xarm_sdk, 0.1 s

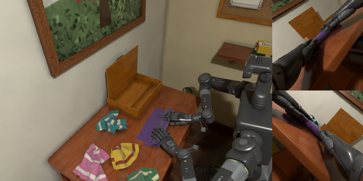R 426 -5 -22, 46 14 -88, 84 26 48, 31, tips 56 104 75, 27 145 94, 4 154 101, -17 146 96, -40 125 82. L 437 157 -25, 40 -27 -87, -73 48 -48, 31, tips 56 -104 75, 26 -146 94, 4 -154 102, -17 -144 98, -40 -123 85. Camera 237 894 982, 37 -69 -62, -88 -47 0
right.set_servo_cartesian([425.8, -4.6, -22.4, 151.3, 0.0, 107.0])
right.set_gripper_position(274)
right.move_thumb(56.0, 103.7, 74.7)
right.move_index(26.5, 145.3, 93.9)
right.move_middle(4.1, 153.9, 101.4)
right.move_ring(-17.5, 145.6, 96.5)
right.move_little(-40.3, 125.4, 82.2)
left.set_servo_cartesian([436.6, 157.5, -24.6, -151.0, -0.2, -123.0])
left.set_gripper_position(274)
left.move_thumb(55.7, -103.7, 74.7)
left.move_index(26.4, -145.7, 94.3)
left.move_middle(4.3, -153.6, 101.9)
left.move_ring(-17.3, -144.4, 97.5)
left.move_little(-39.8, -122.7, 84.8)

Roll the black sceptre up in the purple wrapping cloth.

right.set_servo_cartesian([413.6, -3.9, -26.5, 152.0, 0.0, 107.1])
right.set_gripper_position(255)
right.move_thumb(55.9, 103.8, 74.7)
right.move_index(26.9, 140.8, 99.3)
right.move_middle(3.9, 152.8, 102.3)
right.move_ring(-17.3, 145.0, 97.2)
right.move_little(-40.5, 122.2, 86.0)
left.set_servo_cartesian([425.3, 158.4, -27.4, -151.7, -0.2, -123.2])
left.set_gripper_position(244)
left.move_thumb(55.6, -104.0, 74.9)
left.move_index(27.2, -139.3, 101.3)
left.move_middle(4.2, -153.8, 101.6)
left.move_ring(-17.2, -144.4, 97.5)
left.move_little(-40.1, -122.2, 85.1)
